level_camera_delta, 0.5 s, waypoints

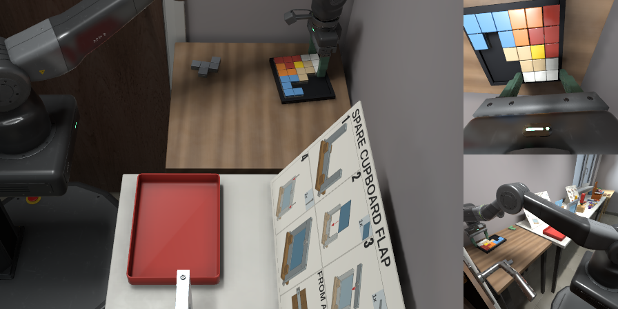R 243 1005 1126, 0 100 0, -16 0 99, 78. Base. Camera 1033, 2 78 63, 100 -2 0

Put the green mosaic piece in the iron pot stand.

R500490500500501500499 B500500500
